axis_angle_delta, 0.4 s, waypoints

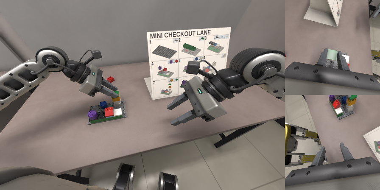R 307 -50 106, -12 58 -81, 98 20 0, 48. L 386 186 88, 26 -59 -76, -91 -41 0, 31. Base. Camera 119 15 372, 68 13 -72, 19 -98 0

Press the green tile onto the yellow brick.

left position: -0.1 0.0 -1.1; rotation: 0.48 0.67 0.57 0.9; gripper: 2.1
base: 0.0 0.0 0.0
